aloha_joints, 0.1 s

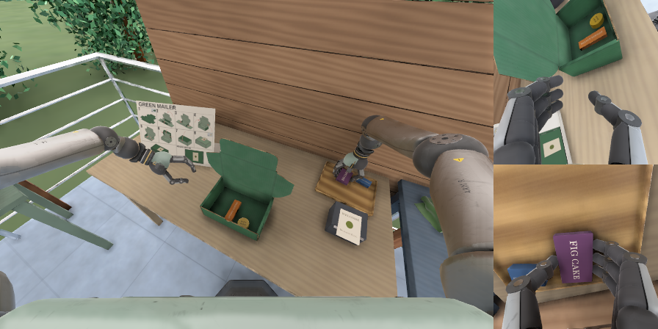R joints 86 36 -125 38 -62 26 50, 634 -494 804, 0 -1 -100, 64 77 0, 52, tips 0 -36 145, 23 33 147, 0 33 147, -23 33 147. L joints 87 60 -108 85 -42 44 76, 556 245 916, 0 -77 -64, -64 49 -59, 39, tips 0 29 145, 23 -28 146, 0 -28 146, -23 -28 147. Torso joints 739. Base. Head 0 49. Camera 133 0 1463, 66 0 -75, 0 -100 0
[1.525, 1.046, -1.890, 1.482, -0.735, 0.776, 1.333, 0.31, 0.000, 0.029, 0.145, 0.023, -0.028, 0.146, 0.000, -0.028, 0.146, -0.023, -0.028, 0.147, 1.495, 0.623, -2.178, 0.664, -1.078, 0.448, 0.865, 0.41, 0.000, -0.036, 0.145, 0.023, 0.033, 0.147, 0.000, 0.033, 0.147, -0.023, 0.033, 0.147, 0.739, 0.000, 0.000, 0.000, -0.001, 0.851]

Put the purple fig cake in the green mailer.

[1.525, 1.046, -1.890, 1.482, -0.735, 0.776, 1.333, 0.32, 0.000, 0.030, 0.145, 0.023, -0.028, 0.146, 0.000, -0.028, 0.146, -0.023, -0.028, 0.146, 1.495, 0.622, -2.180, 0.665, -1.082, 0.445, 0.867, 0.28, 0.000, -0.015, 0.139, 0.023, 0.024, 0.145, 0.000, 0.024, 0.145, -0.023, 0.023, 0.145, 0.739, 0.000, 0.000, 0.000, -0.002, 0.852]
